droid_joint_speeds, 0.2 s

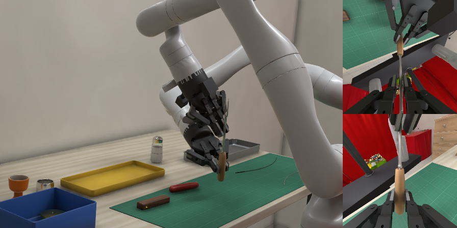R joints 5 68 -31 63 -26 92 111, 419 22 97, -76 51 -40, 62 74 -25, 18. L joints 12 36 -14 73 -16 98 -1, 401 87 215, -55 -19 -82, -28 -88 39, 13. Camera -153 1389 501, 46 -87 -18, -87 -48 7

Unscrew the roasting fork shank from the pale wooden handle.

[0.00, 0.00, 0.00, 0.00, 0.00, 0.00, 0.00, 1.00, 0.62, -0.14, -0.18, -0.14, 0.99, 0.00, 0.61, 0.85]
